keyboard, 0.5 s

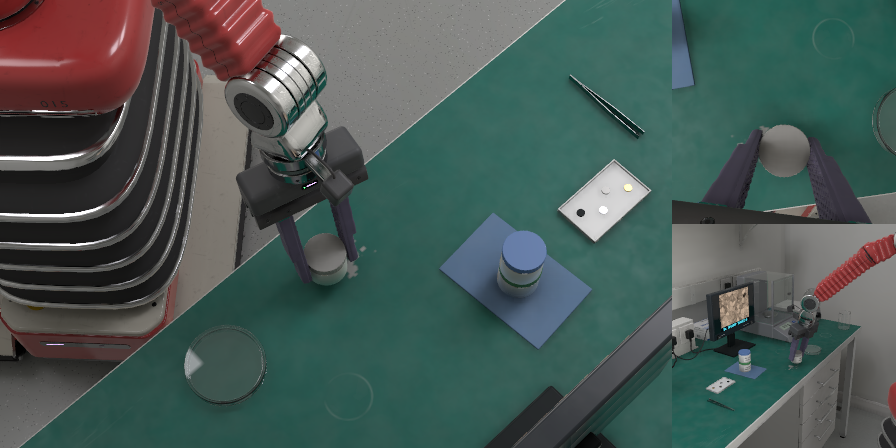R -70 1163 513, 12 96 -25, -89 0 -45, 48. Camera 1209, -4 90 43, 100 5 0

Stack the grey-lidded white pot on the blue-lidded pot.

> d81 r66 s5 x5
